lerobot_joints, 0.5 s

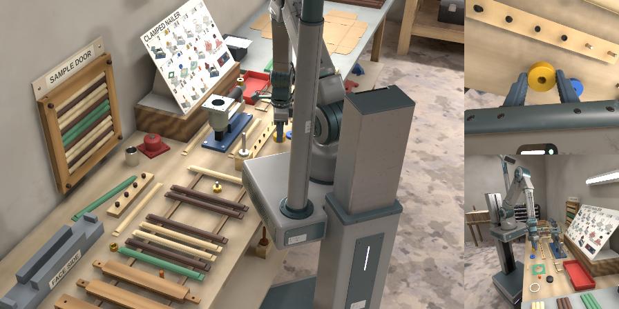R joints -10 36 -12 134 36 12 -104, 412 0 48, 0 0 -100, 94 -34 0, 42. Torso joints 533. Base. Camera -1114 654 1179, 77 -24 -59, -31 -95 -1
{"j1.pos": -10.4, "j2.pos": 36.4, "j3.pos": -11.7, "j4.pos": 134.2, "j5.pos": 35.5, "j6.pos": 12.1, "j7.pos": -104.0, "grip.pos": 38, "t1.pos": 532.8, "forward.pos": 0.0, "left.pos": 0.0, "turn_left.pos": 0.0}

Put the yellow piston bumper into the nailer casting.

{"j1.pos": -35.5, "j2.pos": 25.5, "j3.pos": -31.3, "j4.pos": 129.2, "j5.pos": 25.7, "j6.pos": 31.1, "j7.pos": -79.6, "grip.pos": 29, "t1.pos": 532.4, "forward.pos": 0.0, "left.pos": 0.0, "turn_left.pos": 0.0}
